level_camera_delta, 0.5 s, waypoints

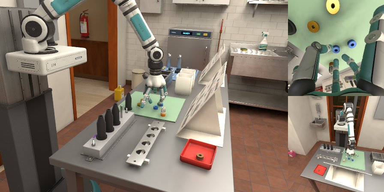R 80 437 1056, 7 100 -2, 94 -7 -33, 36, tips 0 -27 147, 113 -37 129, 15 21 147, -15 21 147, -113 -36 129. Base. Camera 1348, 1 36 93, 100 -4 0

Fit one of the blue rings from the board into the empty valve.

R502521500500500500499t500501500i500500500m500500500r500499500l500500500 B500500500
